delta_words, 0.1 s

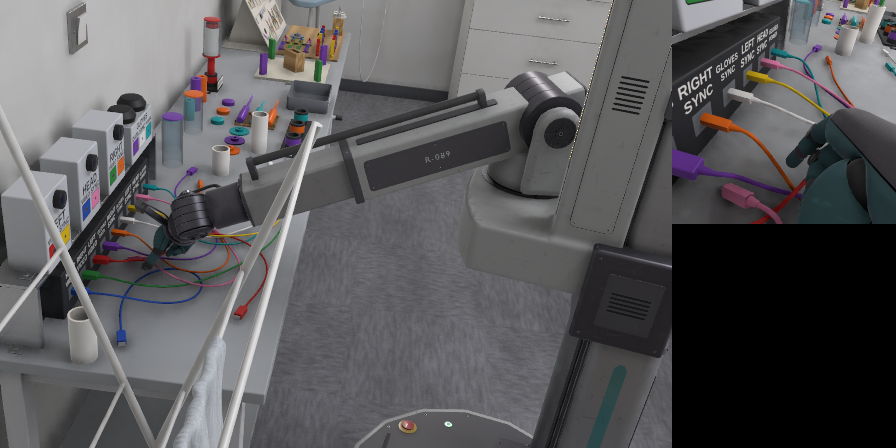R -286 848 1349, -49 87 6, 12 0 99, 40, tips 14 7 118, 15 88 118, 6 36 87, -9 31 79, -19 32 71. Base. Camera 874, 5 48 88, 99 -10 0

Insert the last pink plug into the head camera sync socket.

R left 1 up 9 close 2t501502496i500498497m500499501r500500499l501500500
